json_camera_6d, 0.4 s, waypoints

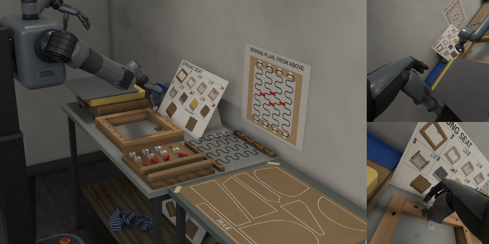R -140 -80 2541, -1 93 37, 97 -8 22, 6, tips 16 31 123, 25 62 125, 6 45 63, -14 43 56. L -544 -473 2647, 16 90 40, -98 18 0, 96, tips 17 13 122, 29 -106 123, 6 -107 125, -18 -107 121. Base. Camera 960, 1 -93 -38
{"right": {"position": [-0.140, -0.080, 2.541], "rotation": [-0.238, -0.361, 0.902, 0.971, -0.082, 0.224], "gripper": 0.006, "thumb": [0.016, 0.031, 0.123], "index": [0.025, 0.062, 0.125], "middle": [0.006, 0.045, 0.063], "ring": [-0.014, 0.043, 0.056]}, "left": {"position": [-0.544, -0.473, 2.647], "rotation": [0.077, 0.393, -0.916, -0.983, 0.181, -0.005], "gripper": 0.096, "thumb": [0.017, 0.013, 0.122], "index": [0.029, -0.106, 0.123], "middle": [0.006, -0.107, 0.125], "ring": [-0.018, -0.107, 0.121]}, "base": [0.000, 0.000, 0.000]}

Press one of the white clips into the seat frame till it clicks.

{"right": {"position": [-0.143, -0.086, 2.554], "rotation": [-0.238, -0.367, 0.899, 0.971, -0.088, 0.222], "gripper": 0.000, "thumb": [0.023, 0.056, 0.113], "index": [0.023, 0.036, 0.113], "middle": [0.006, 0.045, 0.063], "ring": [-0.013, 0.043, 0.056]}, "left": {"position": [-0.545, -0.473, 2.646], "rotation": [0.077, 0.393, -0.916, -0.983, 0.182, -0.004], "gripper": 0.096, "thumb": [0.017, 0.013, 0.122], "index": [0.029, -0.106, 0.123], "middle": [0.006, -0.107, 0.125], "ring": [-0.018, -0.107, 0.121]}, "base": [0.000, 0.000, 0.000]}
